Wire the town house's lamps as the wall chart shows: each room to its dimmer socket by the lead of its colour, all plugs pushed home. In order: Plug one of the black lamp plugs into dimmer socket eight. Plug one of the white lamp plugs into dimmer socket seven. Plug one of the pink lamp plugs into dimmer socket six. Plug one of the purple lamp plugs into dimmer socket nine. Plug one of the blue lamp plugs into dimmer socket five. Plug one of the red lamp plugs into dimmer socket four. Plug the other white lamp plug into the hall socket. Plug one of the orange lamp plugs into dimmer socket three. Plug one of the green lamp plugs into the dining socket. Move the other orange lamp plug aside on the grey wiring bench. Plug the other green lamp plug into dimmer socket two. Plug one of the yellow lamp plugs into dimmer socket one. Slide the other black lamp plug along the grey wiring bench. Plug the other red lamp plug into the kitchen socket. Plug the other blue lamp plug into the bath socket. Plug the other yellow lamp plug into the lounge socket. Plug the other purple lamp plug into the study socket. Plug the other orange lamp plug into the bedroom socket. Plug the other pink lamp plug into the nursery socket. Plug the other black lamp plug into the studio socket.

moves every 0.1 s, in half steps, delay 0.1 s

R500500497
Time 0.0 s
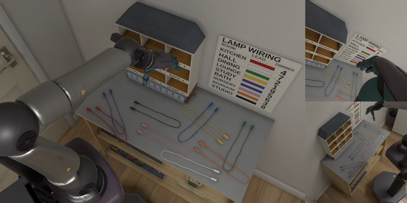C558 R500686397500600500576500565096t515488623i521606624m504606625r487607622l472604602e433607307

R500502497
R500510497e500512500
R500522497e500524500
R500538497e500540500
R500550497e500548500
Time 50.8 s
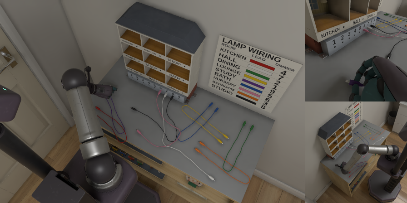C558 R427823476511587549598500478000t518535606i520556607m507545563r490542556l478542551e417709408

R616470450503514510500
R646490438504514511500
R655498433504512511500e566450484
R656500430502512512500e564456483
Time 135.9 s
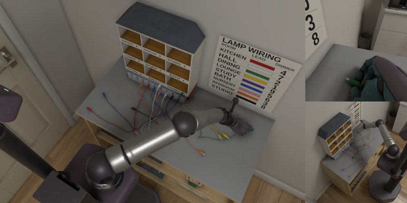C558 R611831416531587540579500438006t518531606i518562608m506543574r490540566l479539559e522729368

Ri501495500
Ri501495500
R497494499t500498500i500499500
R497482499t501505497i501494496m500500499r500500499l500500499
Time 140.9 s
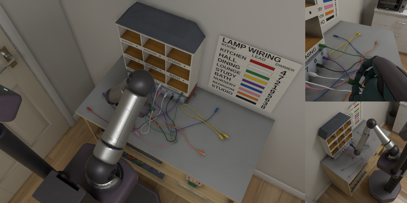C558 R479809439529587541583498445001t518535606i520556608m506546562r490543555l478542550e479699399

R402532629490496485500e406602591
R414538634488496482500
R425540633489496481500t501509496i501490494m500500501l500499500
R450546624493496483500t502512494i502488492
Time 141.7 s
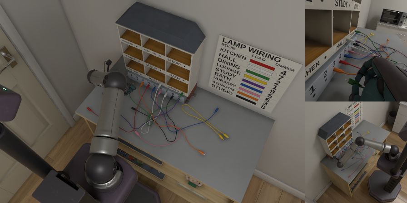C558 R459823479542585532583479448000t518535606i519556608m506546563r490543555l478542550e452733419

hold
hold
Rt502514493i503486491m500500499
Rt501509496i502490494l501501500
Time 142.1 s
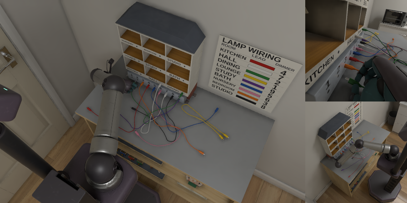C558 R461826483542585533584479449000t518536606i519556608m506546563r490543555l478542550e451735419

Rt501507497i502492495
hold
hold
R503496496
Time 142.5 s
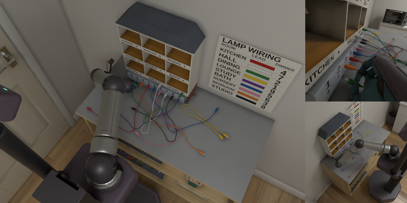C558 R461826483542585533584479449000t518535606i520556608m506546562r490543555l478542550e451735419

hold
hold
hold
R507502505500502500500
R514506513500504500500
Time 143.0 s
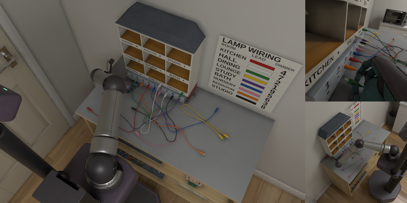C558 R461826483542585533584479449001t518535606i520556608m506546562r490543555l478542550e451735419

R518508515
R515506515
R510502510
R508498510
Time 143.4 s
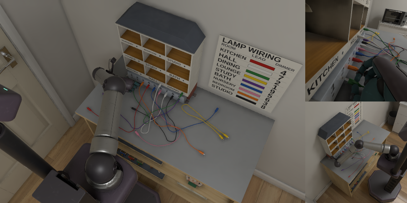C558 R463827485542585532583479448001t518535606i520556608m506546562r490543555l478542550e451738419

hold
hold
hold
Rt501509495i501490494m500500501l500499500
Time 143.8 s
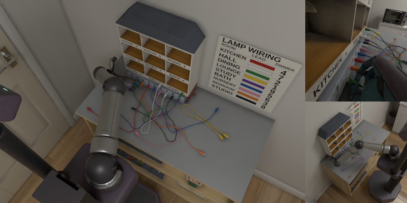C558 R464827487542585532583479448000t518535606i520556608m506546562r490543555l478542550e451739419

Rt502511494i502488492
Rt502513493i502487491
R501494497t502509496i502491495m500500499l500501500
R499488498t502507496i502492495
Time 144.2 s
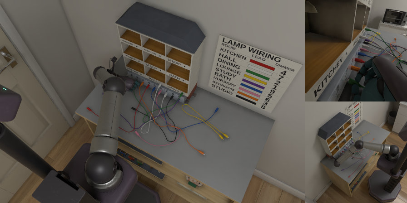C558 R464827487542585533583479448000t518535606i519556608m506546563r490543555l478542550e451739419

R497484499
Rt502510495i502490494l501500500
R501492502t502512494i502489492m500500501
R503494505t501514493i501486491
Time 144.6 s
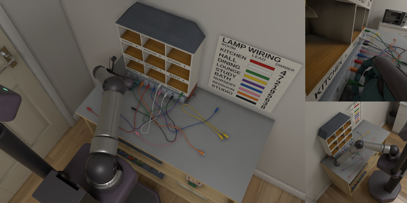C558 R464826487542585532583479448001t518535606i521556608m506546562r490543555l478542550e451738419

R505496509t502516491i501485489
R508496510t503514493i503487491
R509496513t503515491i503485489
R510496515t503517490i503483488
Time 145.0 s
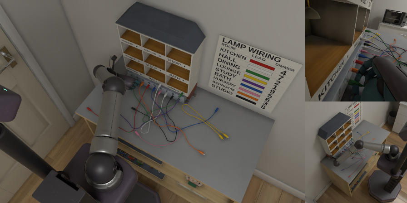C558 R464825488542585532583479448001t517535606i519556608m506546563r490543555l478542550e451738419

Rt504518489
hold
R506496506
hold
hold
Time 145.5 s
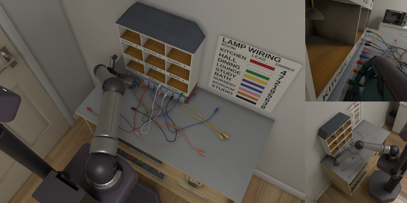C558 R465826489542585532583479448001t517536606i519556608m506546563r490543555l478542550e450739419

R504496503t503514493i503486491
R502496499t501505498i501495497
Rt500499500i500501500
R501494497t500496501i500503500
R495478487t500494502i499505500
R486460471t501493501i499508500m500499505r500498504l500498503
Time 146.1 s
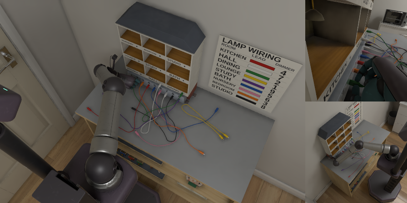C558 R465825489542585533583479448003t517534606i519558608m506546563r490543555l478542550e451739419

R474442448501502502500t500497500i499505500m500498507l501497504
R469438423501506502500t501500499m500498507r500498507l500498504
R487446393501516502500m500500506r500499504
R509456367502528504500m500500504r500500504l500501504
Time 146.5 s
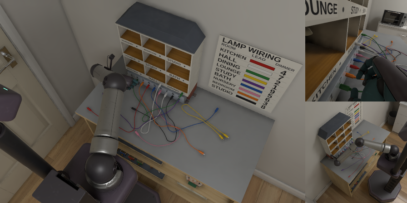C558 R462818482542585533582479447010t517528607i518564608m506543569r490541560l478540554e453729418

R533466349502540504500r500500502
R548470343503546505500m500500502r500500502
R565476345503548505500r500500502l500500501
R586480354505550504500l500499501
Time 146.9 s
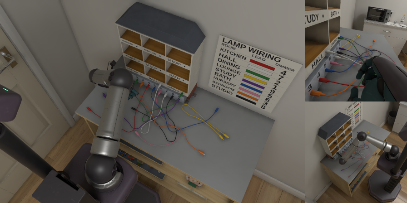C558 R466811456546585525570483430010t518529606i517565608m506543574r490541564l478541558e467714411

R608486369505550504500r500499501
R627492386505552504500
R638496399505550504500l501499501
R644498405505550504500
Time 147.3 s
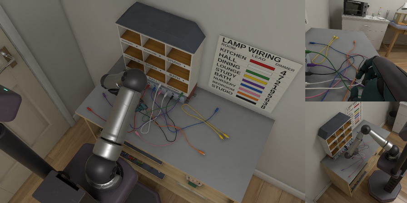C558 R481809437549585516551486415010t518529606i517565608m506543574r490540566l478540559e479708404

R645500406506548503500
R644500405505548502500e587484422
R639504400505548502500
R634508394505548502500
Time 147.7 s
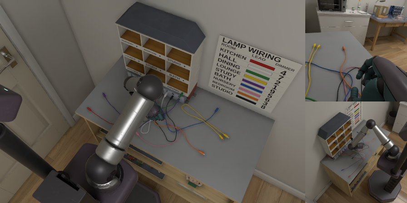C558 R505809421551586505525490404010t518529606i517565608m506543574r490540566l479539560e493703392

R633514393507548501500
R634514396509548500500
R643516412508550498500
R650516433506548499500
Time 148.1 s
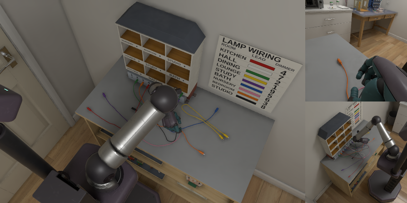C558 R531811402550586493494495400010t518529606i517565608m506543574r490540566l479539560e508703376

R659514469506544499500
R660514501506540499500
R648518528505536497500
R628526541504534498500
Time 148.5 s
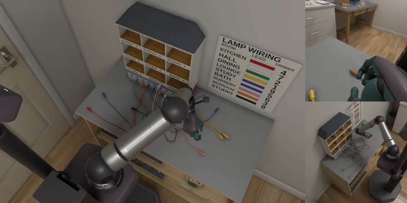C558 R554813396547587484471498404010t518529606i517565608m506543574r490540566l479539560e514710372

R597538543504534498500
R564552538502536499500
R534550525501530497500
R512534514
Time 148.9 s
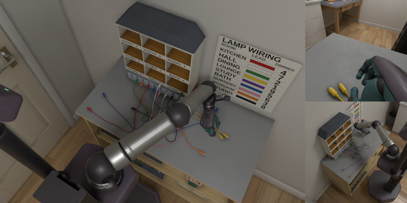C558 R572819402543587476452499412010t518529606i517565608m506543574r490540566l479539560e517732379

hold
hold
hold
hold
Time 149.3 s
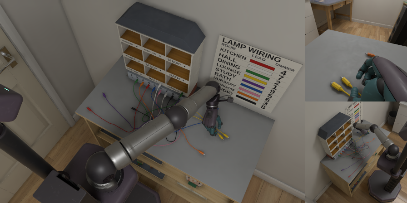C558 R574823404542587472445500416010t518529606i517565608m506543574r490540566l479539560e515742382

hold
hold
R496498500
hold
hold
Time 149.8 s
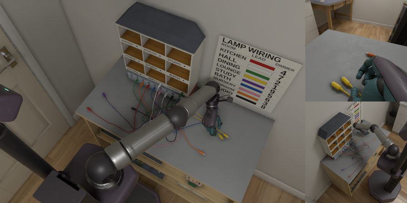C558 R574824404542587473445500416010t518529606i517565608m506543574r490540566l479539560e515742383

hold
R500500496t500501500i500499500
R507508484
R517518472500498500500
R523528467500496500500
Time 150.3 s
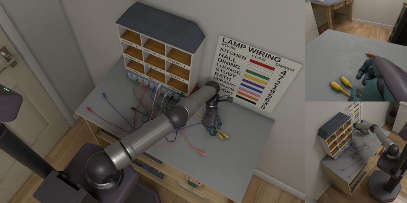C558 R574824403542587473445500416009t518530606i518564608m506543574r490540566l479539560e516742382

R521532468
R515532478
R507528487
R500520496
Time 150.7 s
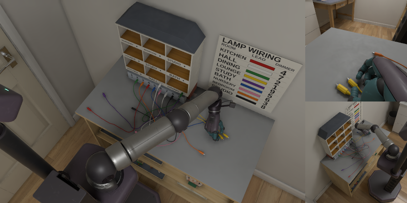C558 R578829399542587473447500415008t518530606i518564608m506543574r490540566l479539560e517745380

hold
hold
Rt499499501
hold
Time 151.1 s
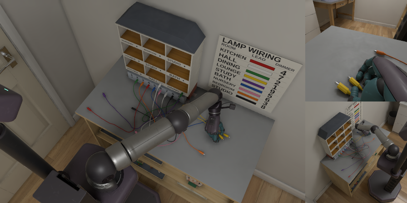C558 R578831399543586473447500415008t518531606i518564608m506543574r490540566l479539560e517747380

hold
hold
hold
R499500498t500504500i501495500
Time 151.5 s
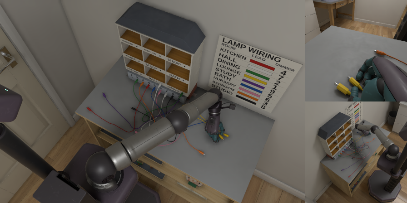C558 R578831399543586473447500415008t518530606i518564608m506543574r490540566l479539560e517747380

hold
Rt500504500i501495500
Ri500495500
Rt500498500i500499500
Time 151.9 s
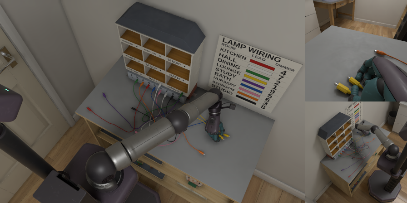C558 R578831399543587473447500415003t518533607i519559608m506543574r490540566l479539560e517747380

Rt500506497i501492496m500500498r500501499l500500499
R497500499t501515492i503486491m500500497r500500497l500500497
R497498499t502520489i504482488m500500497l501500497
Rm500500497r500500497
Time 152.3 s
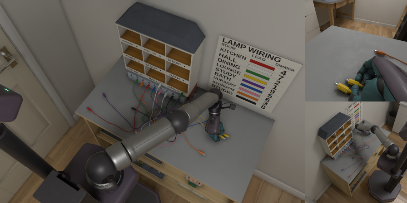C558 R578831399542587473447500415000t518535605i519556607m506543572r490540565l479539559e517747380

Ri504482488m500500497r500500497l501501497
Rt502519489m500500497r500500497
Rm500500497r500500497l500500498
R499492498i504481487m500500497r500500497l500500498
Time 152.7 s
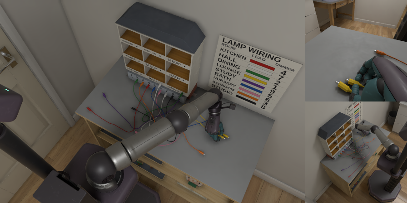C558 R578831399542587473447500415000t518536606i519556608m507544568r491540560l479540555e517747380

R499478498
R499464498t502519488m500500497r499501498l500501498
R499454498
R498462496
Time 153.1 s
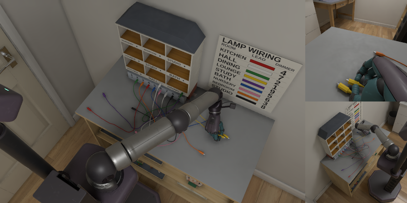C558 R578828399542587473447500415000t518536606i519556608m507544565r490540558l479540552e517743379

R499476498m500501499r500501499l500501499
hold
hold
Rm500501499r500502499
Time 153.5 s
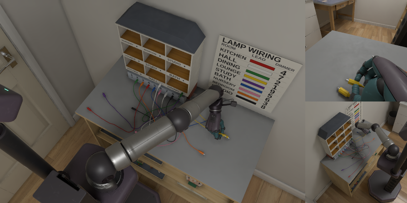C558 R578824399542587473447500415000t518536606i519556608m507544563r490541557l478541551e517741379

hold
hold
hold
hold
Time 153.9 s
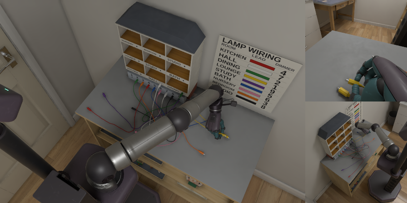C558 R578824399542587473447500415000t518536606i519556608m507545562r490543556l478541551e517741379

hold
hold
hold
hold
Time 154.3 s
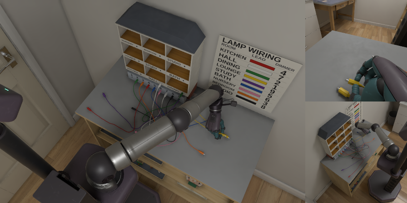C558 R578824399542587473447500415000t518536606i519556608m507545562r490543556l478541551e517741379

R476480490500490500500
R451464481500482500500
R418446476500470500500
R394444478500464500500
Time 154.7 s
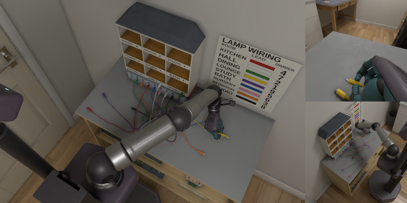C558 R576822398544586475451500413000t518536606i519556608m507545562r490543556l478541551e518734377

R372448491501458502500
R353456503499456503500
R343464514499454503500
R340470520498454501500
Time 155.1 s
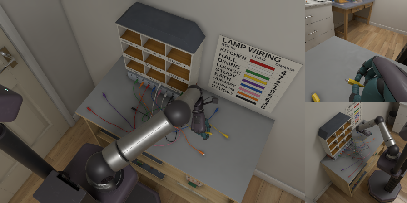C558 R553813397549587488475500403000t518536606i519556608m507545562r490543556l478541551e513707371

R339474527498454501500
R341478535500454500500
R346484548501456502500
R352490559501456502500e448488554
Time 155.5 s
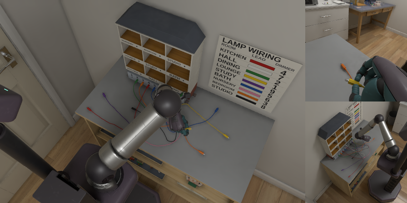C558 R527808403550586501502500400000t518536606i519556608m507545562r490543556l478541551e503697376

R359496571498456501500e449504565
R363500578498458501500
R363504583500458500500
R363504583500458500500
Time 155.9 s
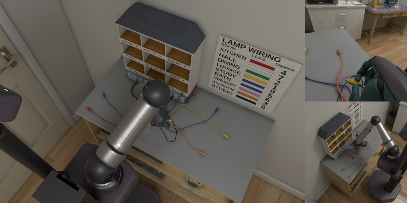C558 R503808415548587513527500404000t518536606i519556608m507545562r490543556l478541551e494698388

R363504583500458500500
R366502583501458502500
R368504587501458502500
R371504589500458500500e420538562
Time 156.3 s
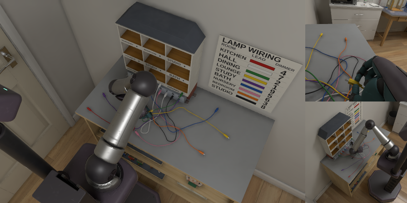C558 R483809428544587523546499411000t518536606i519556608m507545562r490543556l478541551e484701397

R379510599496460497500
R392516610494464494500
R409524625490468490500
R427530636488472486500
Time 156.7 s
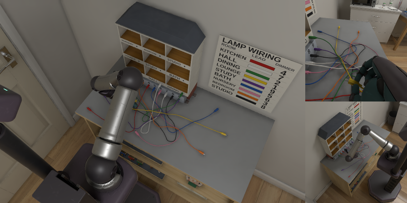C558 R460811448539587531567496426000t518536606i519556608m507545562r490543556l478541551e466711410

R440534640486474483500
R454538640486474483500
R471542626490474485500
R492546610494476489500
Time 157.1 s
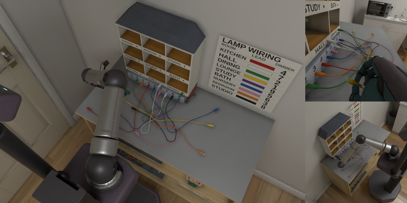C558 R451816469542586529575485436000t517536606i519556608m507545562r490543556l478541551e453724417

R513548586498478492500
R523544567500480496500
R523532542
hold
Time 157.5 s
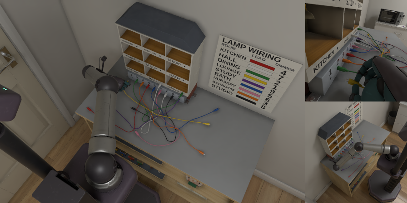C558 R451824485542585531582479447000t517536606i519556608m507545562r490543556l478541551e443738420

R507504505
hold
hold
hold
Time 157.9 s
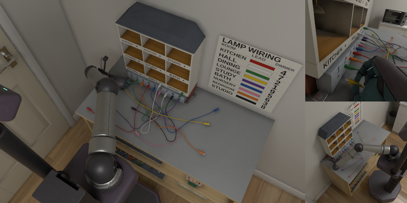C558 R452826488542585533583479449000t517536606i519556608m507545562r490543556l478541551e443740420

hold
R503498496
R504496495
hold
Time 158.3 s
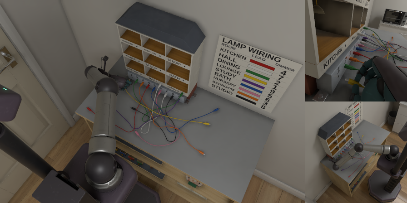C558 R452826488542585533583479449000t517536606i519556608m507545562r490543556l478541551e443740420

hold
hold
R507502505
R512504514
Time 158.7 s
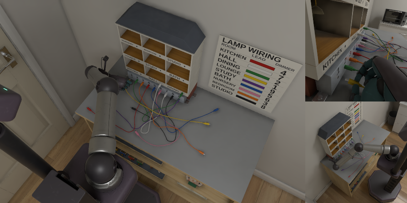C558 R453826488542585533583479449000t517536606i519556608m507545562r490543556l478541551e443740420

R514504517
R513500516
R510498510
R508498510
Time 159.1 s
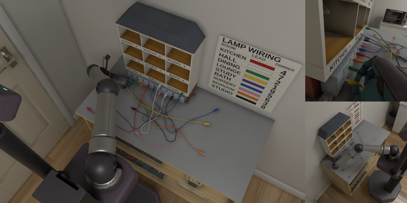C558 R455827491541585533583479449000t517536606i519556608m507545562r490543556l478541551e443742420

hold
hold
hold
R502498499
